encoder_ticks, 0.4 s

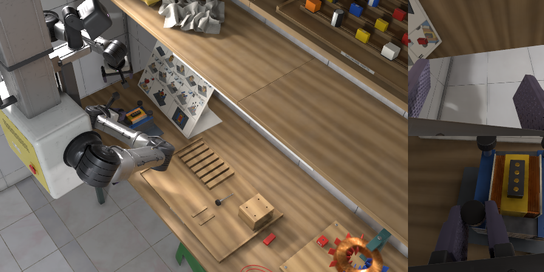R joints 50 -7 -99 98 -6 -96 91, 384 192 103, 81 17 -56, 20 -98 0, 22. L joints 83 51 -87 127 71 -105 -44, 434 250 252, 16 30 -94, -88 47 0, 94. Torso joints 387. Base. Camera -344 -1048 1544, 47 47 -74, 73 -68 3
2613,1965,925,3159,1983,954,3078,22,2993,2629,1053,3497,2856,852,1550,94,387,0,0,2048

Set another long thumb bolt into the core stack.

2608,1966,923,3153,1979,961,3080,0,2993,2629,1053,3497,2856,852,1550,94,387,0,0,2048
